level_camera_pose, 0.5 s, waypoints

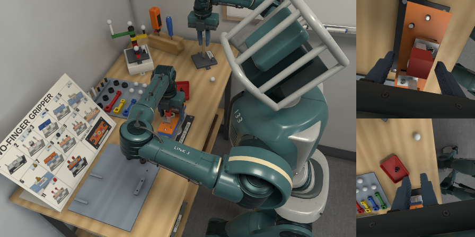R 36 674 993, -1 100 0, 94 1 -35, 18. L -109 826 743, 0 100 0, 94 0 -35, 72. Base. Camera 931, -8 75 66, 99 10 0
R509669498499600500594501465018 L473706436500600500594500465072 B500500500

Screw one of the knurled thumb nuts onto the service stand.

L473700436499600500594501465072
